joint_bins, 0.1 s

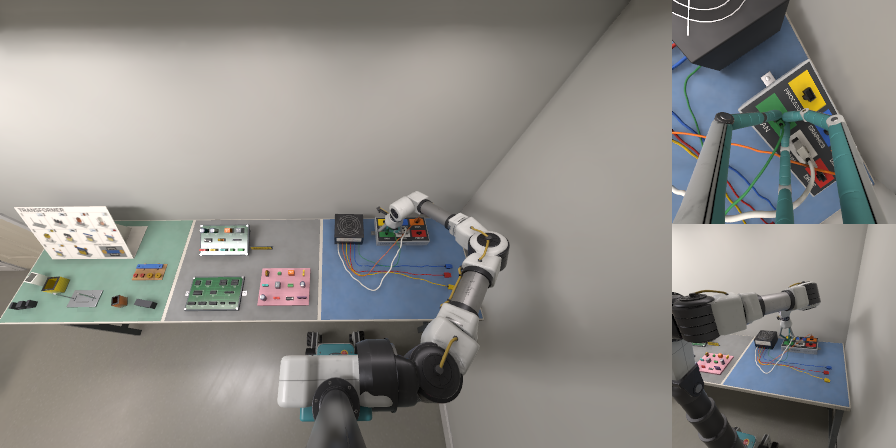R joints 84 43 -114 71 -92 52 -85, 641 -274 82, 21 0 -98, 43 -90 9, 4, tips 0 -10 198, 3 2 196, -9 8 198. Torso joints 544. Base. Camera 39 -9 1199, 49 0 -87, -1 -100 0

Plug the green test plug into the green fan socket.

128 127 127 128 127 128 131 0 128 129 128 127 127 128 129 127 127 128 128 128 128
